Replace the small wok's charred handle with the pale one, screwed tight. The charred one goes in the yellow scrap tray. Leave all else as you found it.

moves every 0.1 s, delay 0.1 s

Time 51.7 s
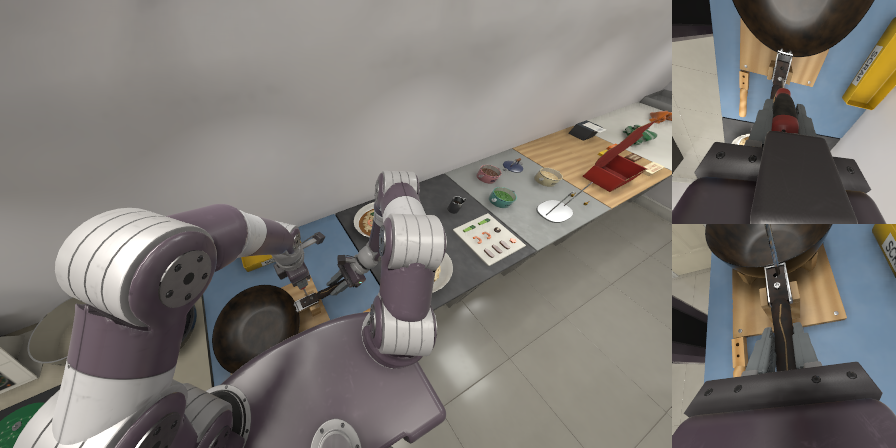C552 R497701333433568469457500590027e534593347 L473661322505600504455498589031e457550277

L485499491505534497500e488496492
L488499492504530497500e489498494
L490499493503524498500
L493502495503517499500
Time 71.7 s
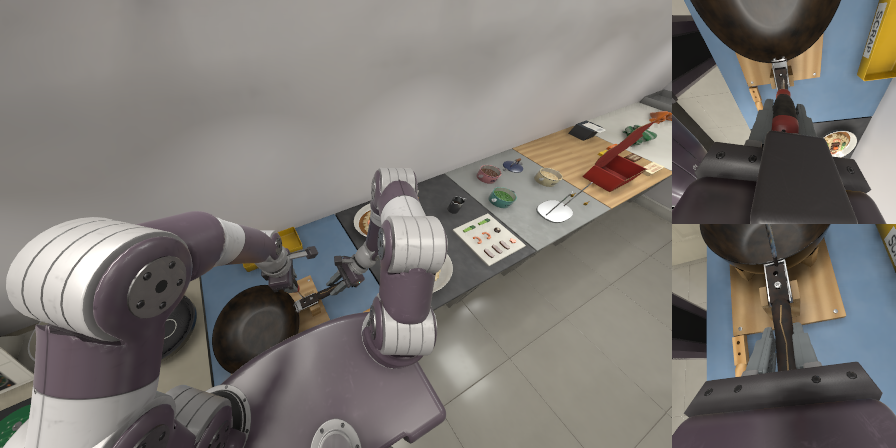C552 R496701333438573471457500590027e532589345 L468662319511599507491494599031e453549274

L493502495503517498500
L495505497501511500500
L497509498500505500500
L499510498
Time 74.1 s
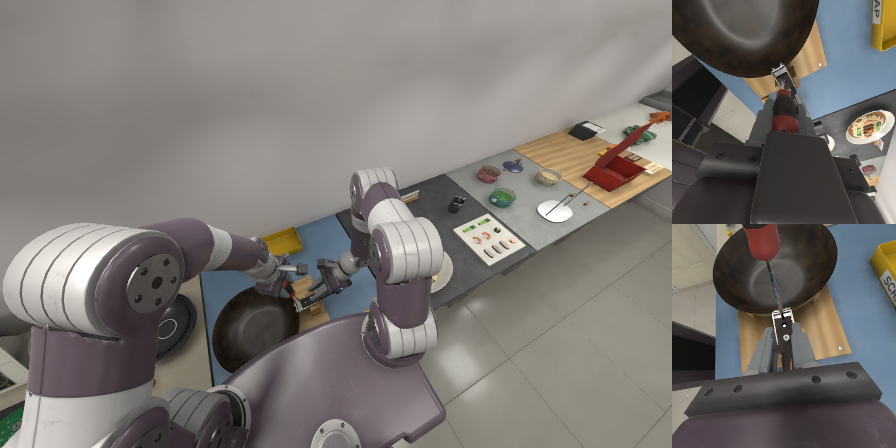C552 R480693325431566471462500592024e520586341 L465666317516599507520490598031e451551275

hold
hold
R496505498500501501495
R492510497500501501494
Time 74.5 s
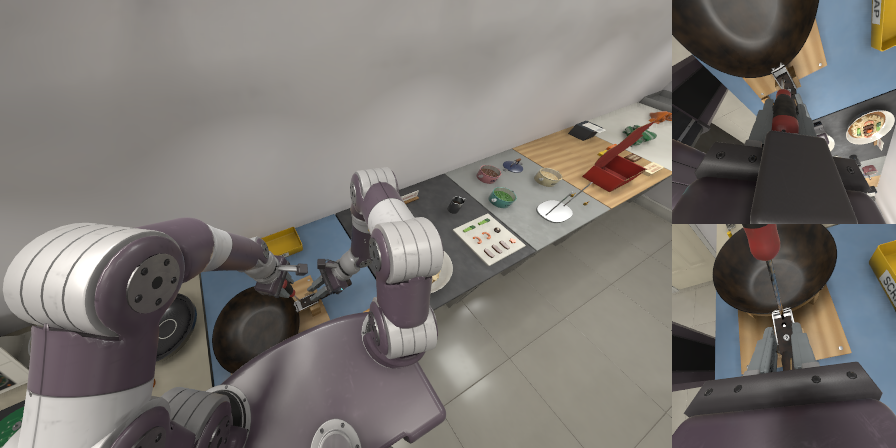C552 R480694326430566471462500592024e520586341 L464666317516599507520490598031e451551275

R494510497
R497508498
R499507499
R500506499
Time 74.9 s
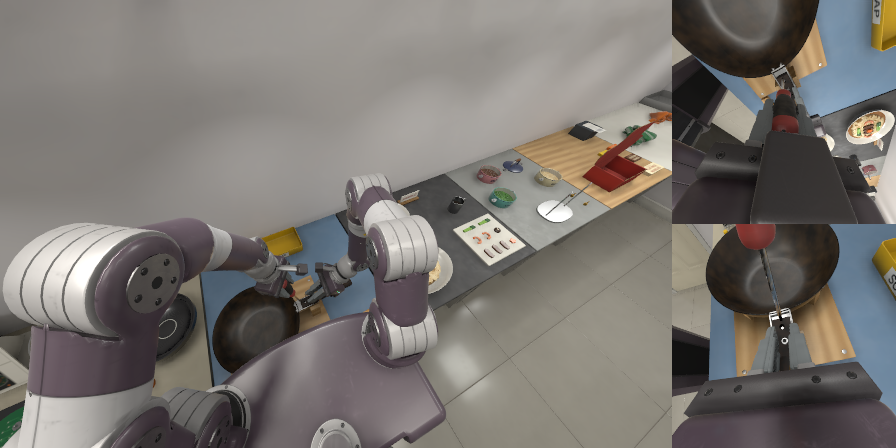C552 R478698325430565471462500593018e518591341 L464666317516599507520490598031e451551275

hold
hold
hold
R500500498500500500482
hold
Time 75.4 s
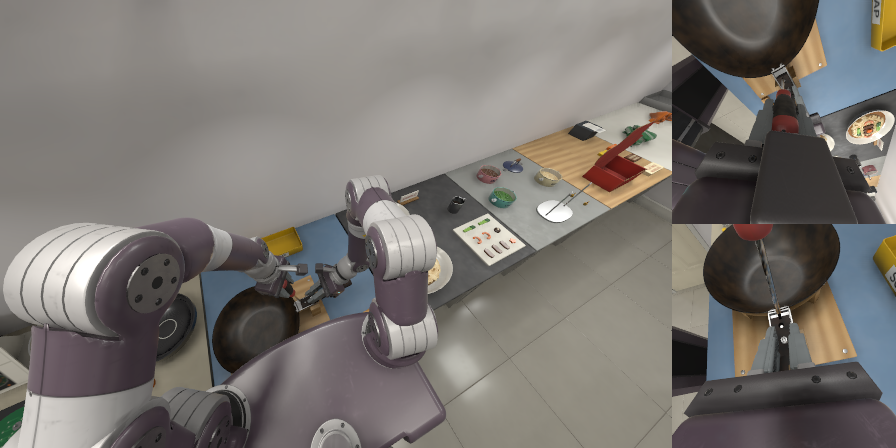C552 R478699325430565472462500593018e518592342 L464666317516599507520490598031e451551275

hold
hold
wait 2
R500498499
R500495499
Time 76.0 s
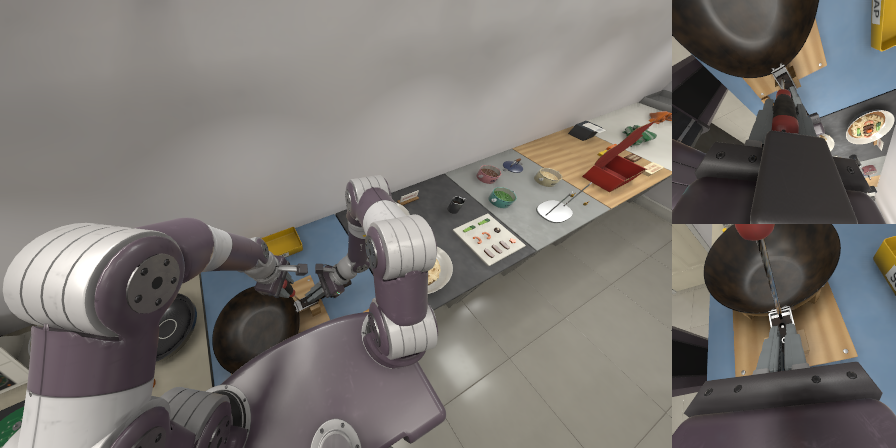C552 R478699325429565471462500593010e518592342 L464666317516599507520490598031e451551275

R500490499
R500487499
R502484498
R506483497500499500500
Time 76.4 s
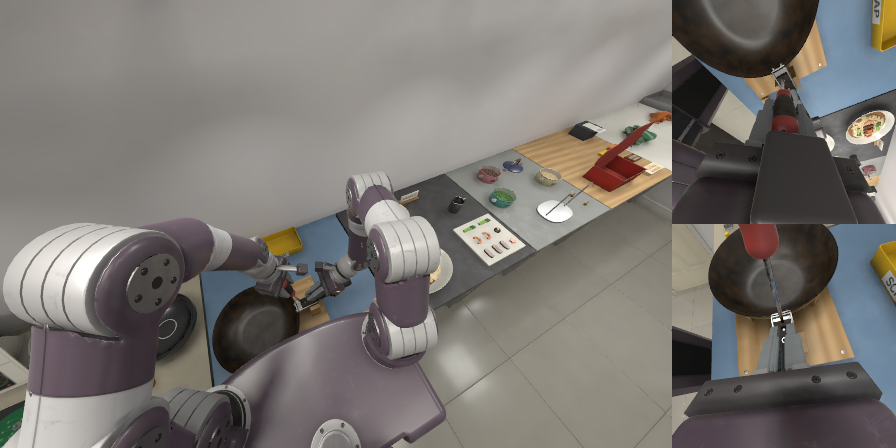C552 R478695325430565472463500593010e518589341 L464666317516599507520490598031e451551275

R521490493501498501500
R537500489501497501500
R545508487501497501500
R547513486501497501500
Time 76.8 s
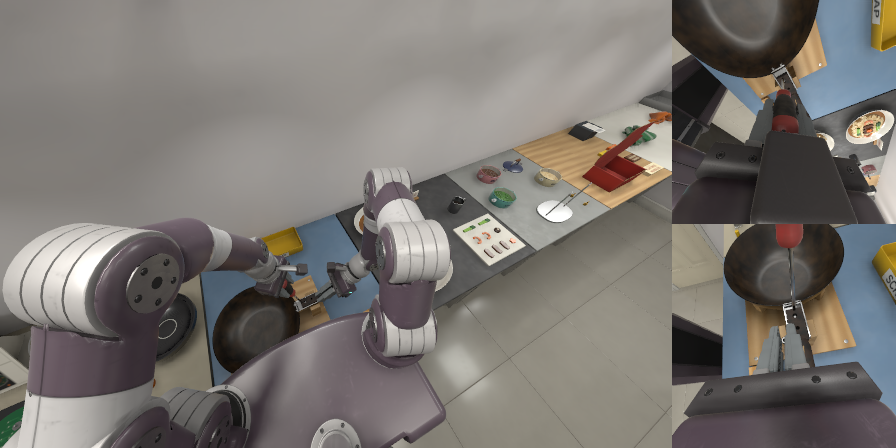C552 R489692322429565471460498592010e528585340 L465666317516599507520490598031e451551275

R546518486501497501500
R544523486501496500500
R542527487501496499500
R539527488501497499500
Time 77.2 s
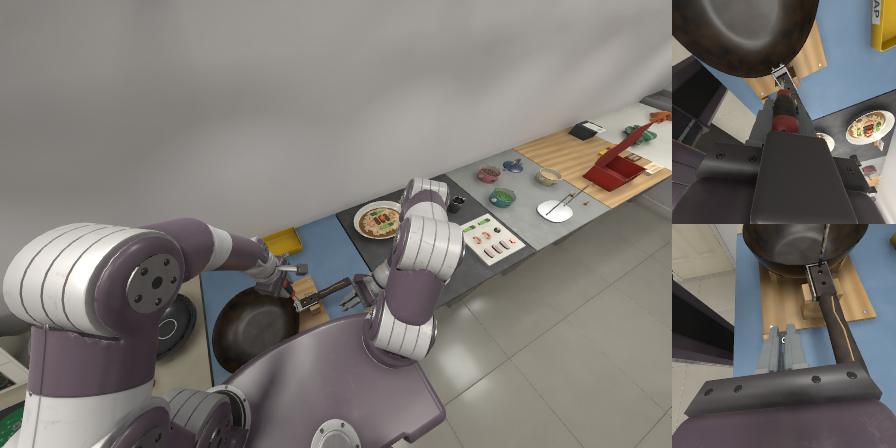C552 R508701316429563469457495590010e549594342 L464666317515599507520490598031e450551275

R532523490501497500500
R525518492
R513510496
hold
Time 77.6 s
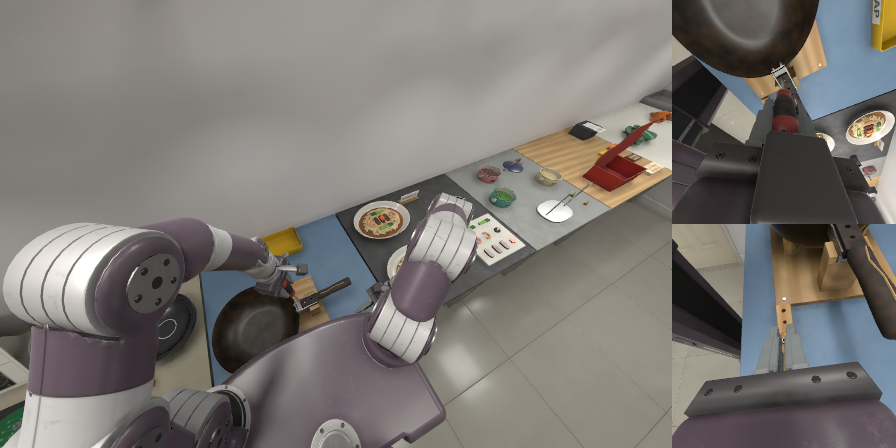C552 R521710313429563468454494589010e565603339 L464666317515599507520490598031e450551275

R499500499
hold
R500500499
hold
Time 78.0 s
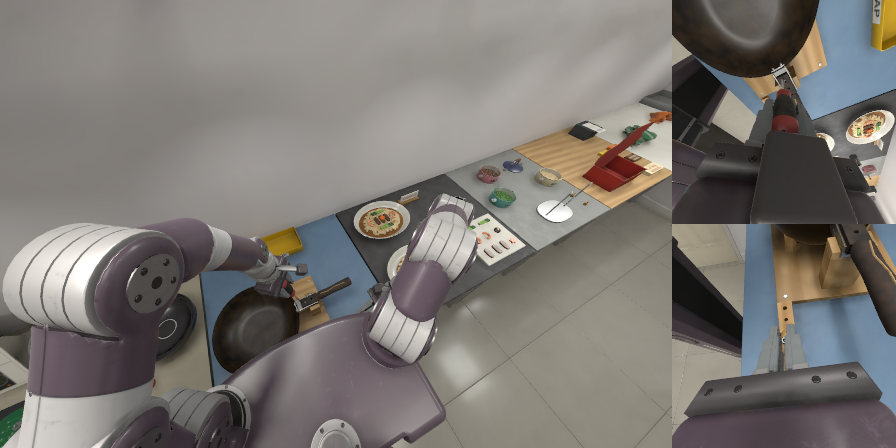C552 R522710313430563467454495589010e566604339 L464666317516599507520490598031e451551275

hold
hold
hold
R498499500
hold
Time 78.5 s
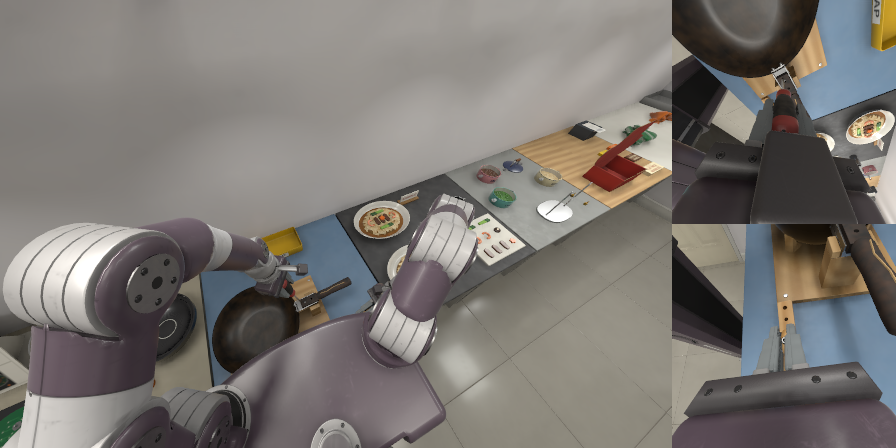C552 R521710313430563467454495589010e566604339 L464666317516599507520490598031e450551275

hold
hold
R490501495500498500500
R481503491500497500500
R478503489500497499500
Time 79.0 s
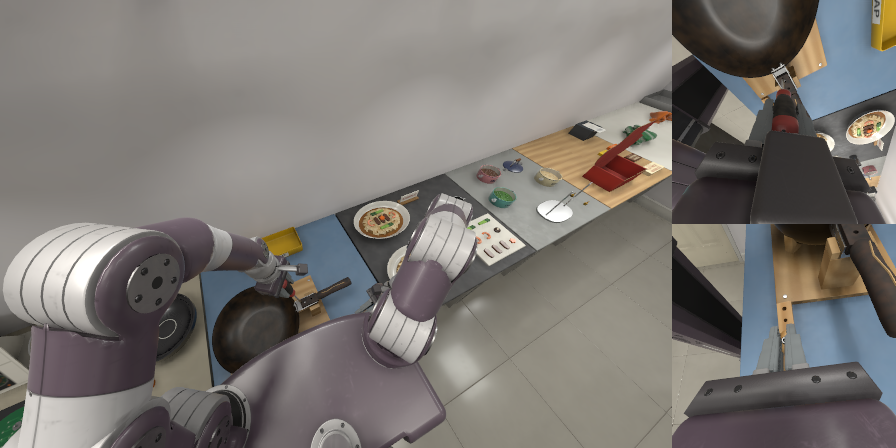C552 R520710312430563466453495588010e564605340 L464666317515599507520490598031e450551275

R480503490500498499500
R485504492500499500500
R490505494
R492506496
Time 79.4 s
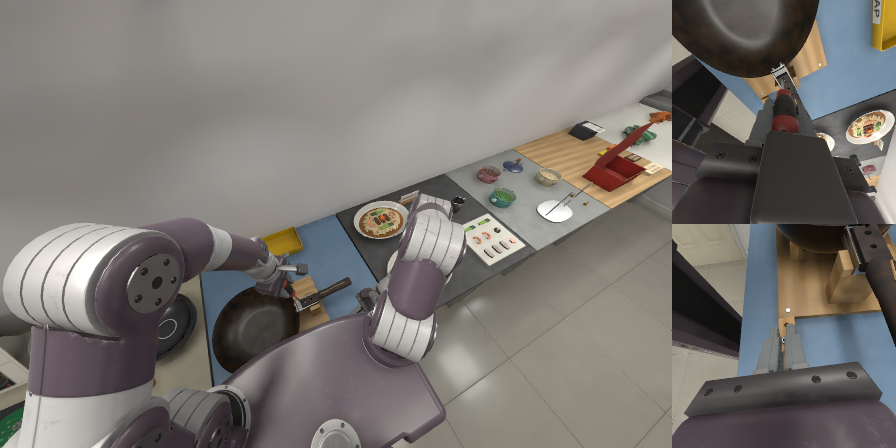C552 R512712308432564464450495586010e556607342 L464666317516599507520490598031e451551275

R494507497
R496504498
hold
hold
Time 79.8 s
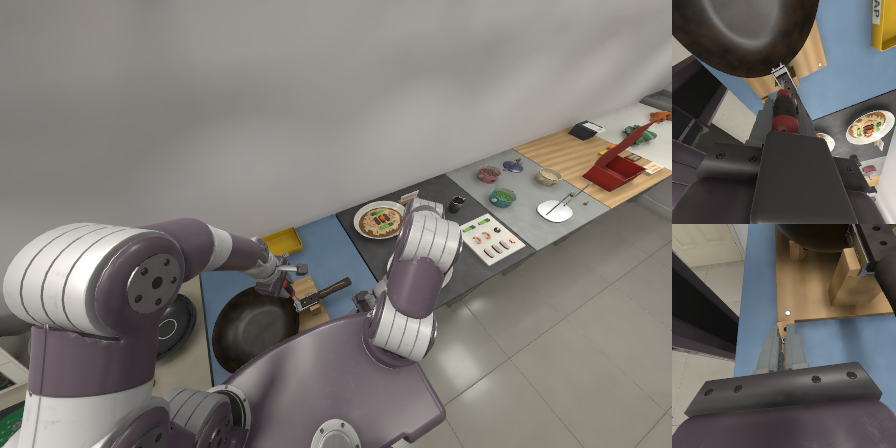C552 R509715307432564464450495586010e553610342 L464666317515599507520490598031e450551275

hold
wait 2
R500499499500499500500
hold
hold
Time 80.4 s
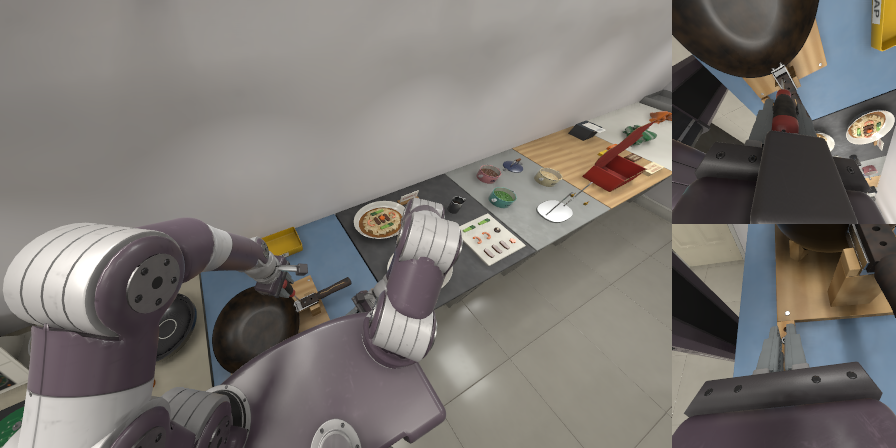C552 R509715307432564464449495586010e553610342 L464666317515599507520490598031e450551275

R499503499
R499505498501500500500
R499506498
R499505500
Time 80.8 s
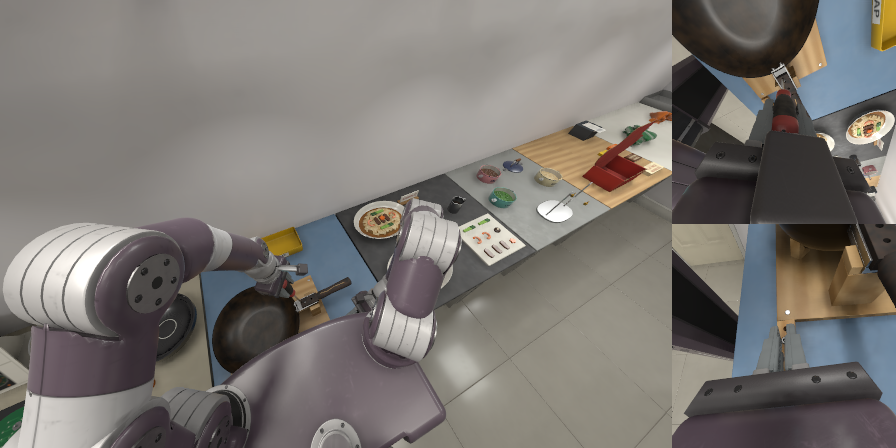C552 R509716307432564463449495586010e553611342 L464666317516599507520490598031e450551275

R499503500
hold
hold
hold
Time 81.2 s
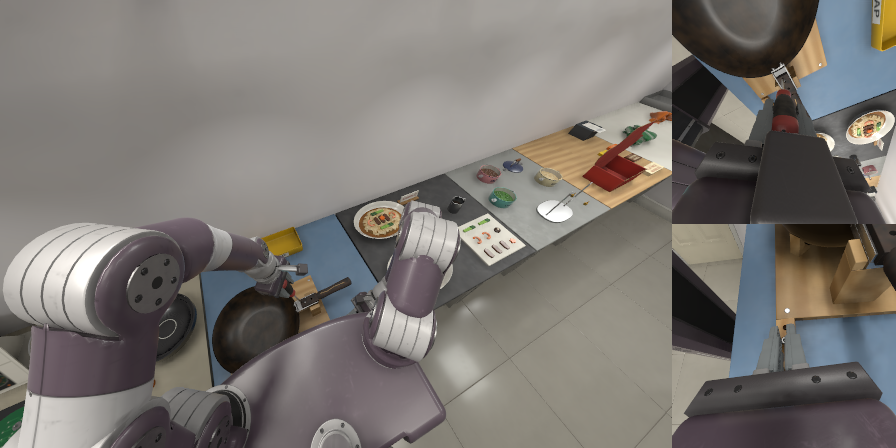C552 R509718307432564464449495586010e553613342 L464666317516599507520490598031e451551275

R500502500
R499504500500500500514
R499503500
hold
hold
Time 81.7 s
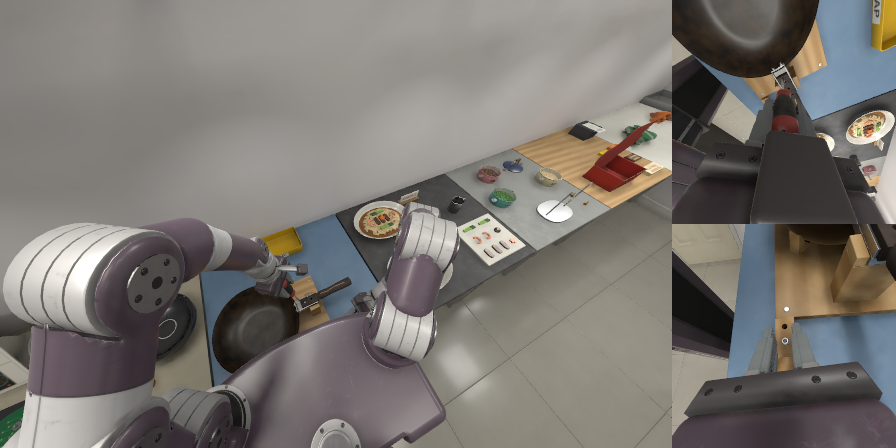C552 R508719307432564464449495586024e552614342 L464666317515599507520490598031e450551275

R500498499
R502489500500501500500
R504478502500501499510
R502468506500502498500
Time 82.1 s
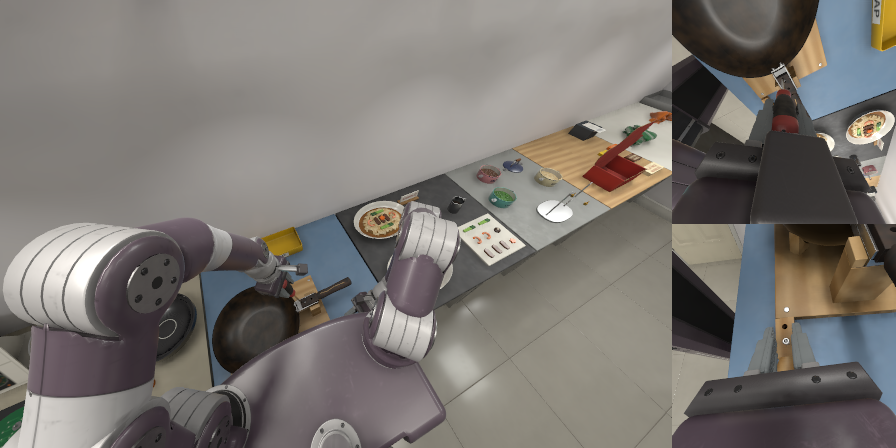C552 R509717307432564464450495586024e553612342 L464666317516599507520490598031e451551275

R499460511499504497523
R495456515498504497500
R491457520499503498506
R486467530499503498500
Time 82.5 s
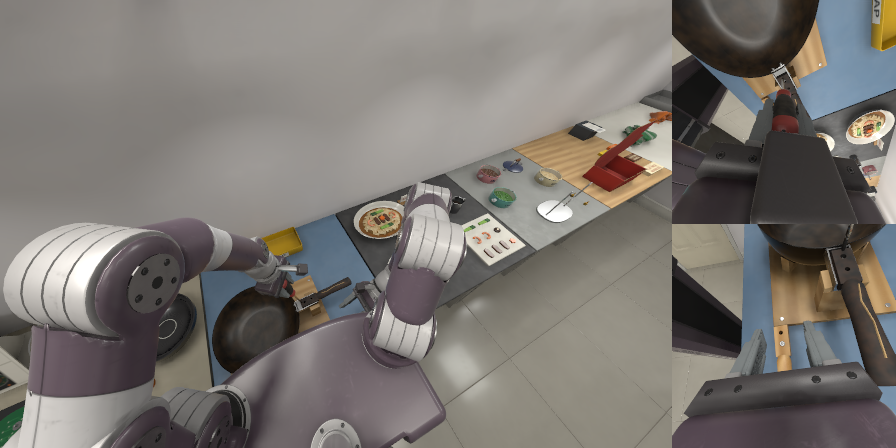C552 R509701313433567467454498589053e550594341 L464666317516599507520490598031e450551276

R482479539499503499500
R480492541499502500500
R480503537
R484512523500501500500
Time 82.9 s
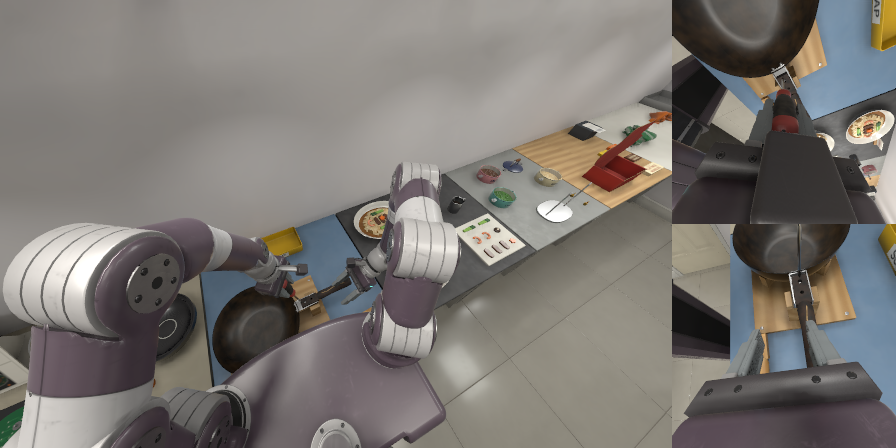C552 R503692328434568468457500590060e540583342 L464666317516599507520490598031e451551276

R489518509500501500495
R492520500
R493519497 L500500498
R496512497
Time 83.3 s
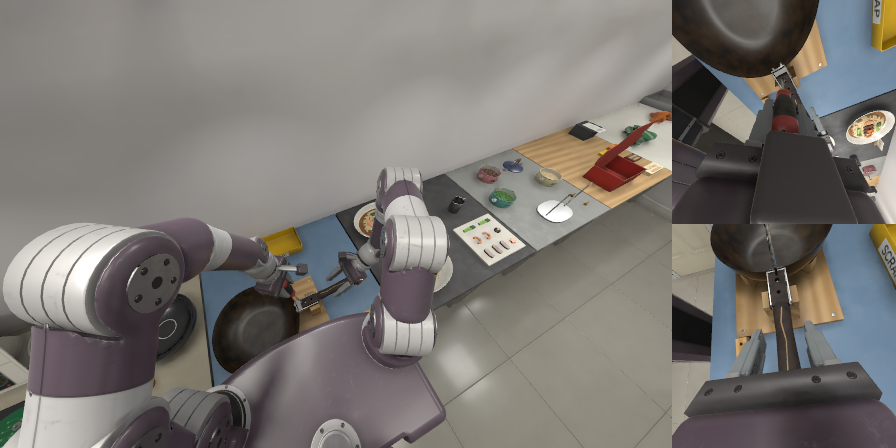C552 R497699334434568468457501590055e535590346 L464666317516599507520490598031e451551275

hold
hold
R500499499501500500460
R499499499501500500460
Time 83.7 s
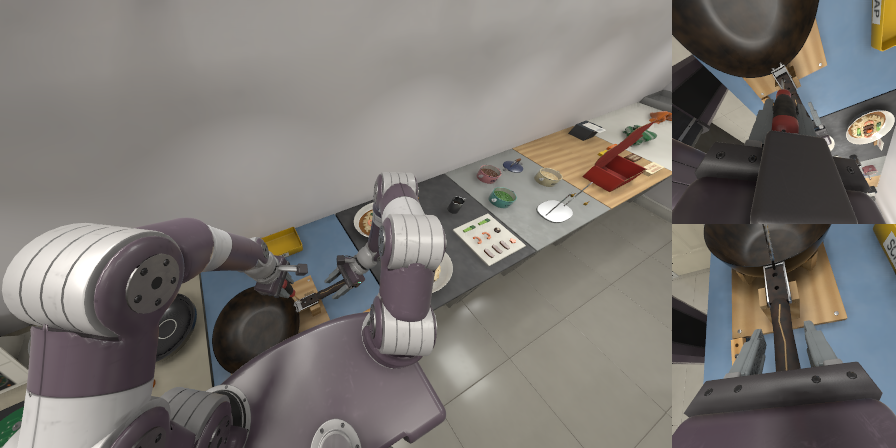C552 R496702333434568469457500590055e534593347 L464666317516599507520490598031e451551275

R499499499500500500472
hold
hold
hold
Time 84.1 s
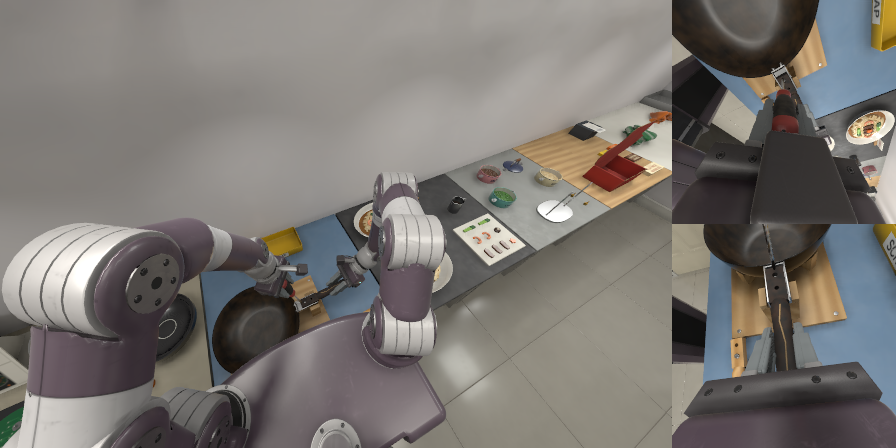C552 R496702333434568469457500590028e534593347 L464666317515599507520490598031e451551275

L499491498500497500500
L498482498499492501500
L497483498498484502500
R500498498 L496489497497476502500
R500491498 L494490496496468503500
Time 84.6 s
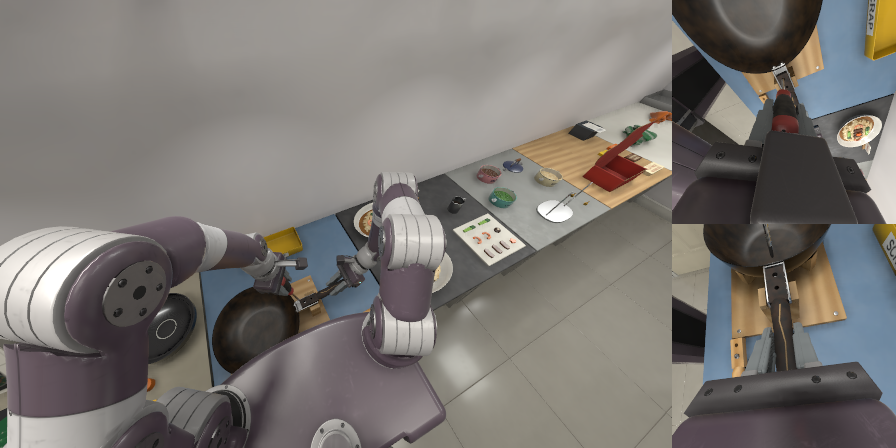C552 R496702333434568469457500590028e534593347 L464661317513599507507492599031e450548272

R500483499 L493489496495462503500
R500474500 L493488495494461504500
R499470503 L494489495495463504500
R486476513501502501500 L495491495496468503500
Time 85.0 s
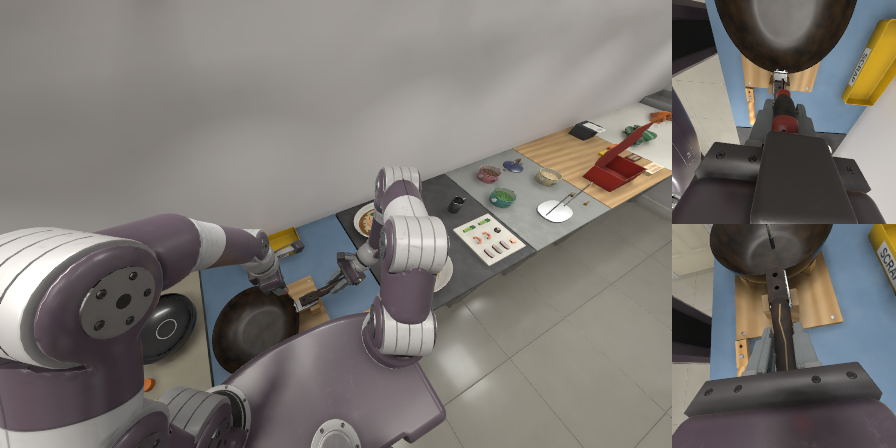C552 R496695334434568469458500591028e534587345 L461656316505600504456499590031e451545269

R471486525501504501500 L496492496497473502500
R462495532501504502500 L496494498498481502500
R458500535502505502500 L497496499498488501500
R457501536503506502500 L499498499499494500500
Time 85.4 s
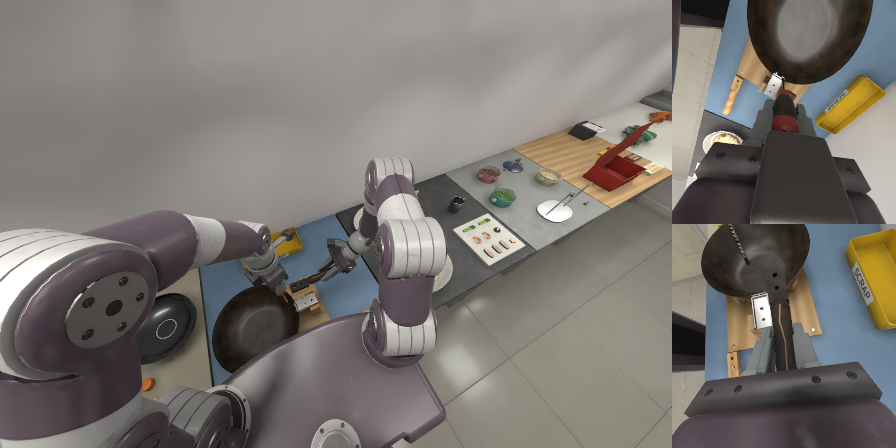C552 R486689343432568472461499592028e526581344 L460653315500600500425500566031e451544268

R458501536503506502500
R458501535503506503500
R458501535503506503500 L500499498500500500500
R457503536503505502500
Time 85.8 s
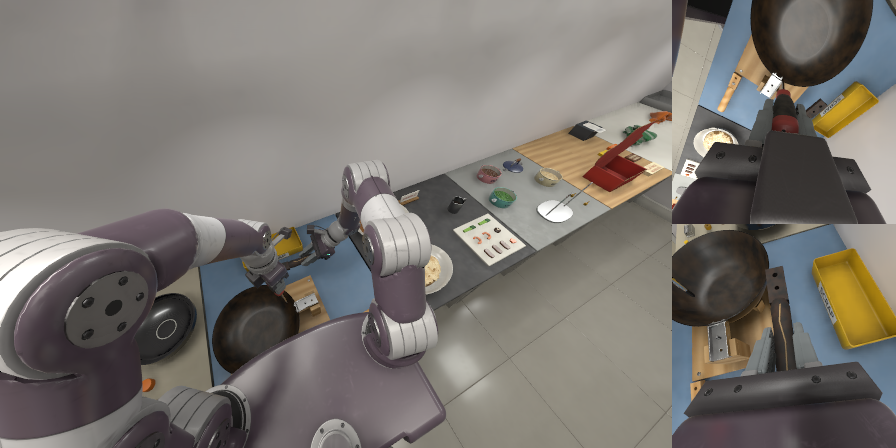C552 R468690359429567480468495595028e515586346 L460653314500600500421500562031e451544268

R458505537502505502500
R459509537502506502500
R460513536503506502500
R460517534503506502500
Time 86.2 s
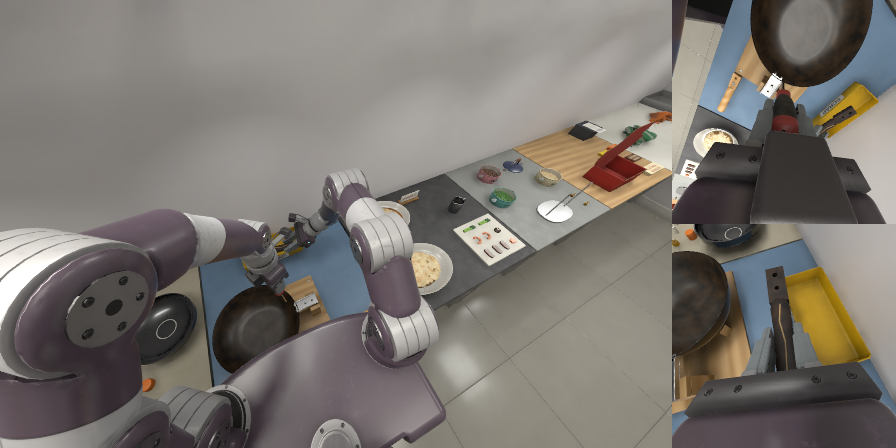C552 R450692374426565486475492596028e506595348 L460653314500600499421500562031e451544268

R463519533503506502500
R469517528503505501500
R477513521502504501500
R488506511
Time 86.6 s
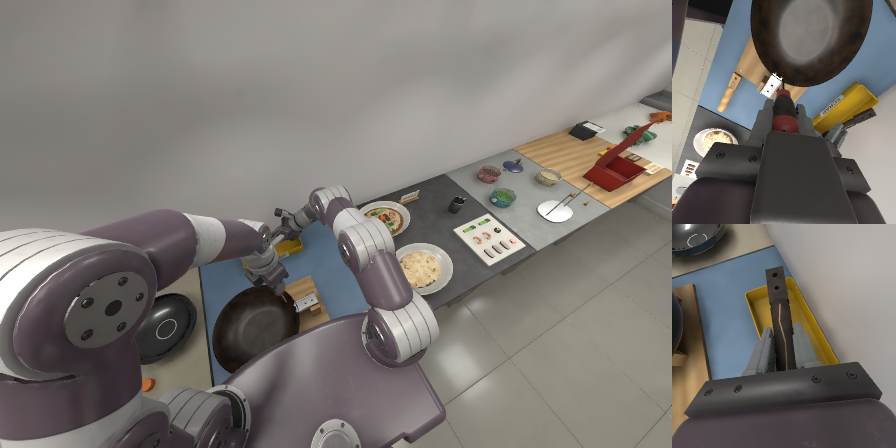C552 R434700388424564493482489598028e498610350 L460653314500600499421500562031e452544268

R497502503 L501499498
hold
hold
hold
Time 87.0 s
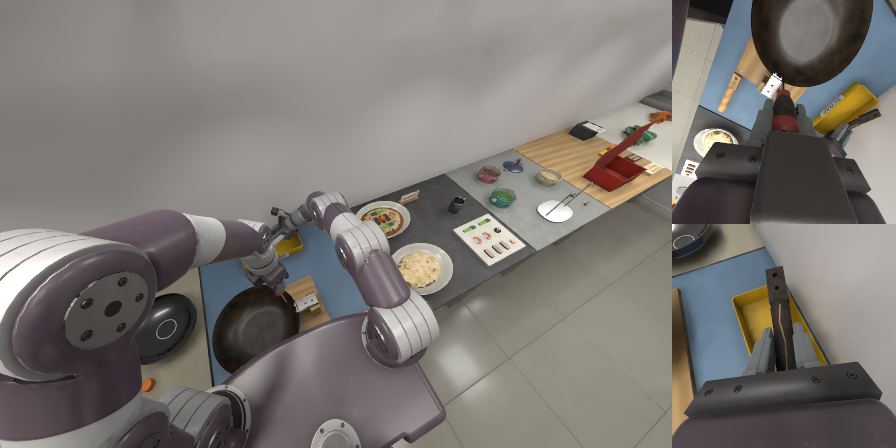C552 R431702391423564495484488598028e497614350 L460653314500600499421501562031e452544268

hold
hold
hold
R501499498 L501499499
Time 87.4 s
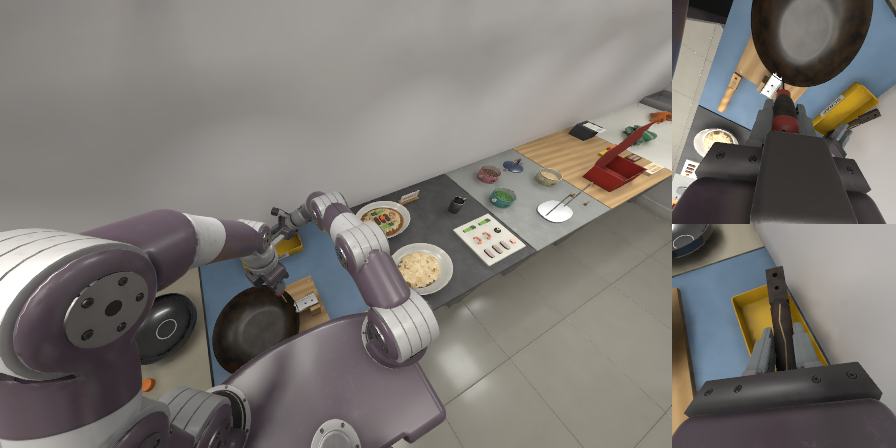C552 R431702391423564495484488598028e497614350 L460653314500600499421501562031e452544268

hold
R501499499
hold
hold
R500515500500499500500
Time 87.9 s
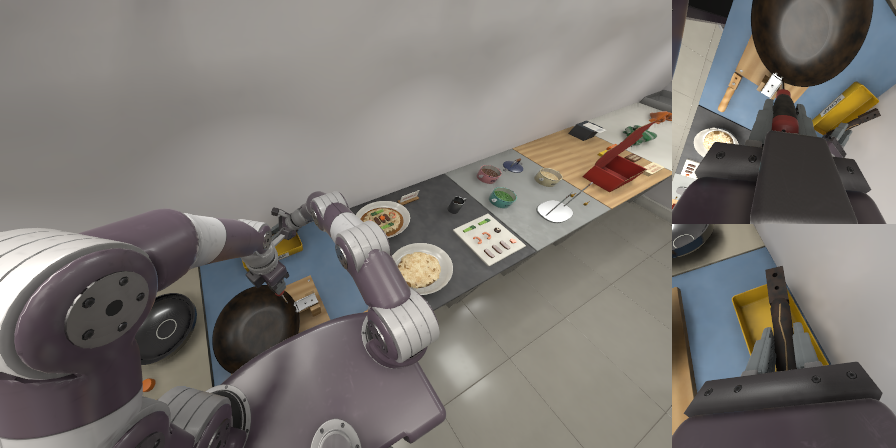C552 R431702391423564495484488598028e497614351 L460653314500600499421501562031e452544268

R500531501500498500500
R500536502501498501500
R500532502
R501526500
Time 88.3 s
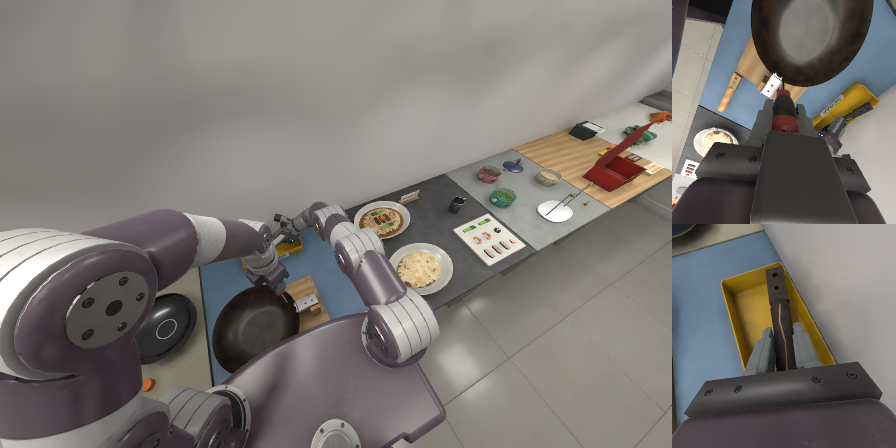C552 R431715391423564493481488597028e497627351 L460653314500600499421501562031e452544268

R501519499500500500512
R500510499
hold
hold
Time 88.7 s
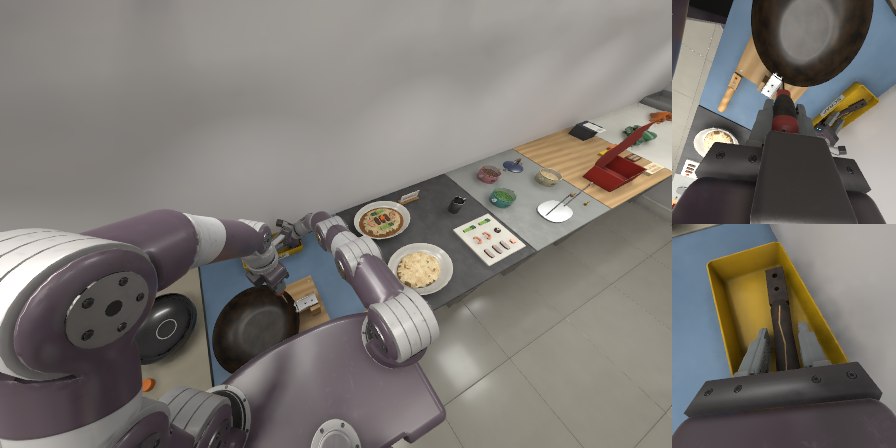C552 R431722392423564493481488597040e498638349 L460653314500600499421501562031e452544268

hold
hold
hold
hold
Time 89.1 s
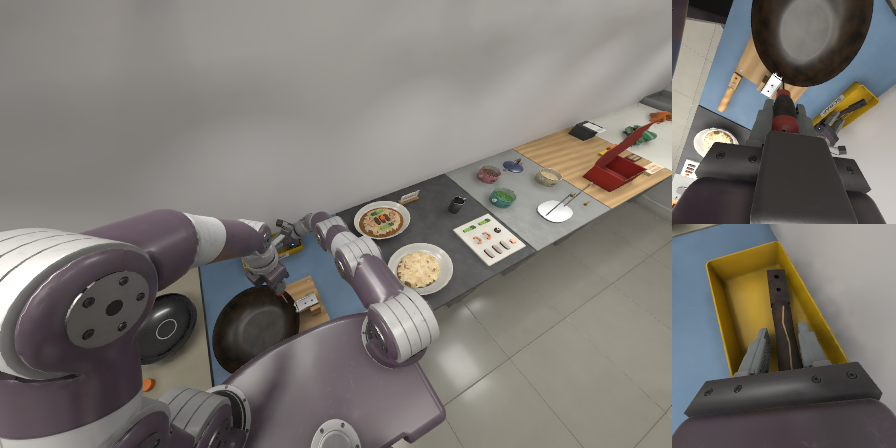C552 R431722392423564493481488597040e498638349 L460653314500600499421501562031e452544268

hold
R503483499
R505465500
R507453501
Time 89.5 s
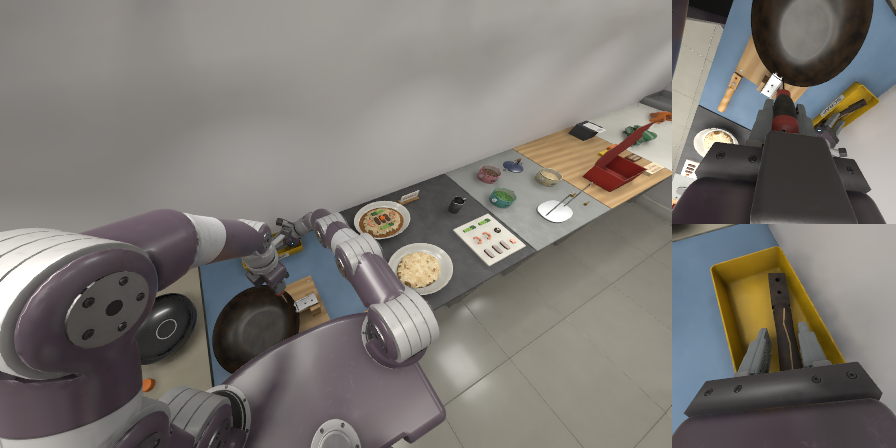C552 R432717392423564493481488597040e498635350 L460653314500600499421501562031e452544268

R512451498500499500503
R524457490499498500500
R538468480499497499504
R548481472498496499500
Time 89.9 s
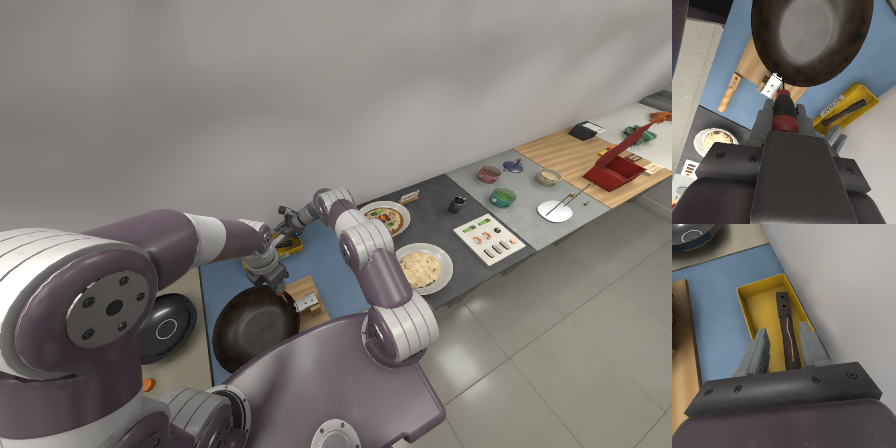C552 R439699390423564492480488597047e501612352 L460653314500600499421501562031e452544268

R554491467497495499504
R555496465497495499500
R555496465498495499504
R555497465498495499500
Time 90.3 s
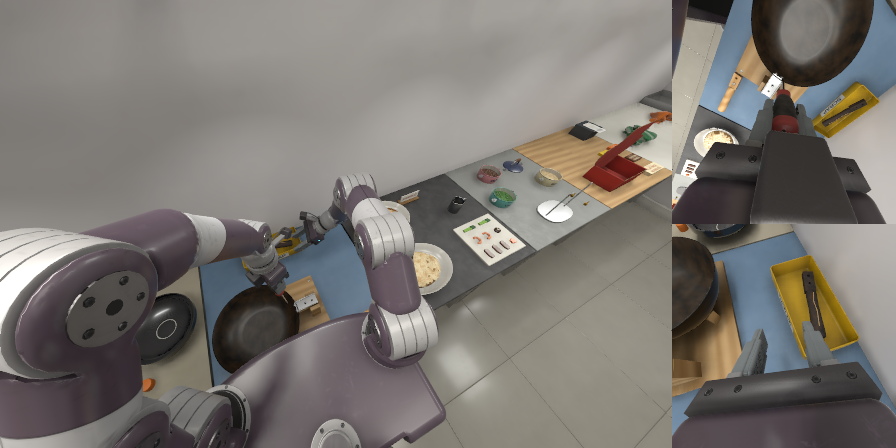C552 R462695377425564487475490596055e512598351 L460653314500600499421501562031e451544268

R555498464497494499503
R554500462497494499500
R552502461497495499500
R550505458497495499500
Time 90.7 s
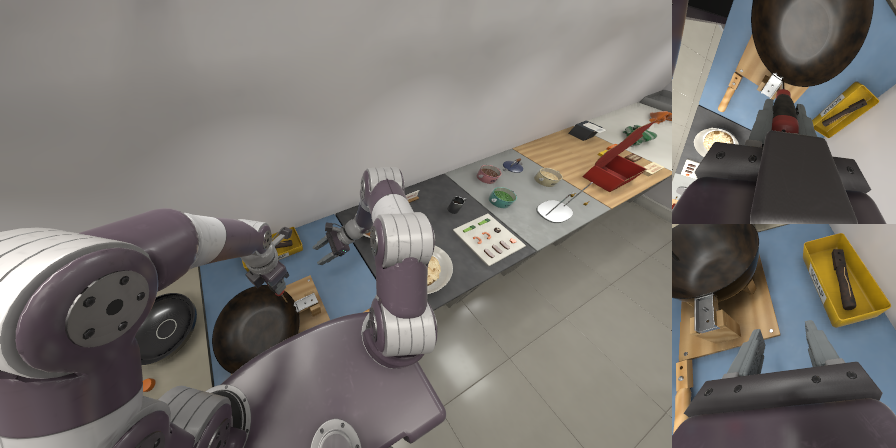C552 R485695362426564480468493595058e527593350 L460653315500600499421501562031e451544268

R548507456498495499500
R545511454498495499500
R543514452498495499503
R541515451498495499500e539512494 Le500500499
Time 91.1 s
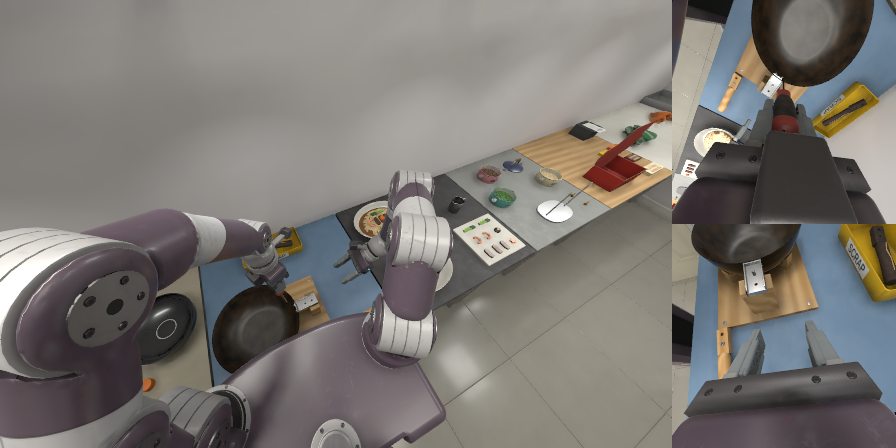C552 R506699344428564474462496593058e543593348 L460653315500600499421501562031e451544268

R539516451498496499500
R538517452498496498500
R536517456498496498500
R529516470499496499500
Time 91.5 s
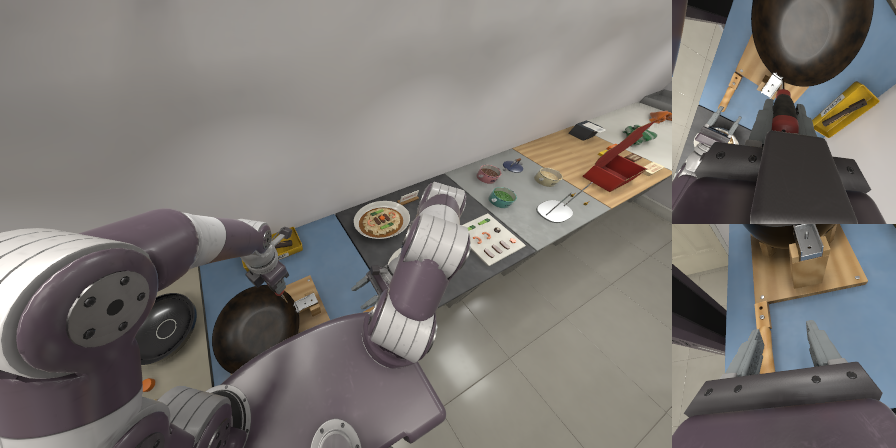C552 R523706324430564469458498591061e561599343 L460653315500600499421501562031e451544268

R520514485499497499500
R511508494
hold
hold
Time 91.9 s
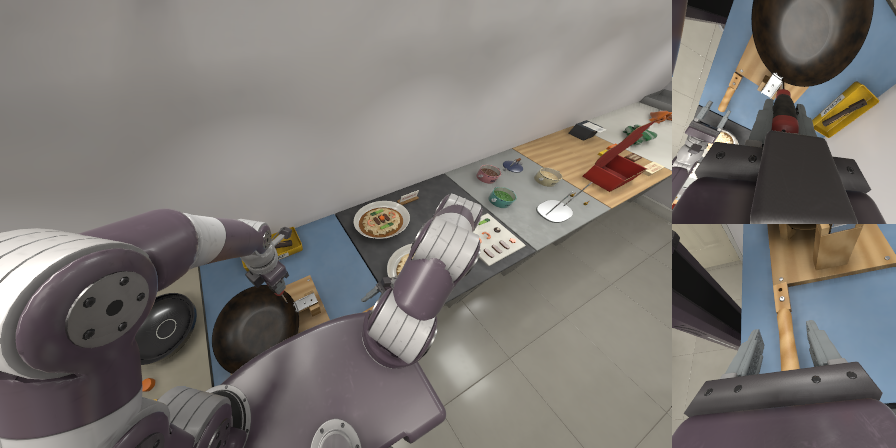C552 R530711318431564466455499589061e570605339 L459653315500600499421500562031e451544268

hold
hold
hold
R496509498
R492518496500501499497
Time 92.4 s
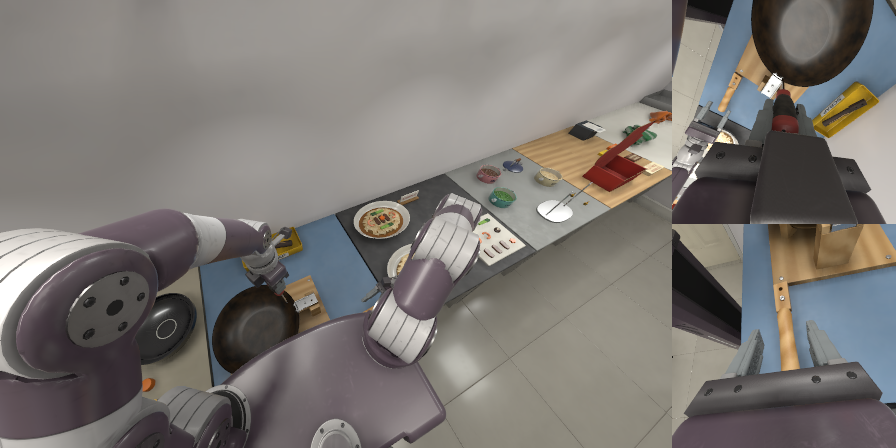C552 R530711318431564466455500589061e570604339 L459653315500600499421500562031e451544268

R491519495
R493517496500500499492
R496515497
R499513499
